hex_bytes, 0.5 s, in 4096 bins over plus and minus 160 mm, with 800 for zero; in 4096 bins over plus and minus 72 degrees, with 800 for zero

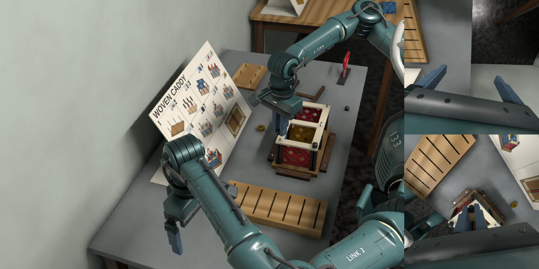R 159 799 974, 0 100 0, -64 0 77, 14. L -73 740 594, 0 100 0, -55 0 -84, 110. Base. Camera 954, -5 63 77, 100 8 0

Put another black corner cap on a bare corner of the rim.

7848438698037FD821FFF800800800800800800000800800800
